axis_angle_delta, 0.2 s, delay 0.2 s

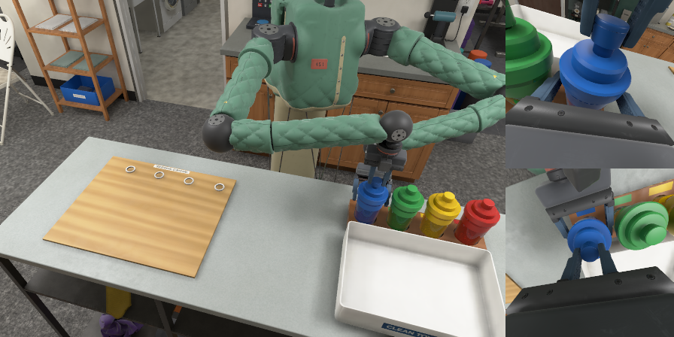R 721 -20 205, 0 0 -100, 45 89 0, 31. L 720 -19 116, 85 -39 -34, -42 -91 1, 92. Base. Camera 1441 -554 987, -73 14 -67, 18 98 1

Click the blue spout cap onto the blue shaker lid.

right position: -0.1 0.0 -2.0; gripper: 0.0
left position: -0.1 0.0 0.1
base: 0.0 0.0 0.0
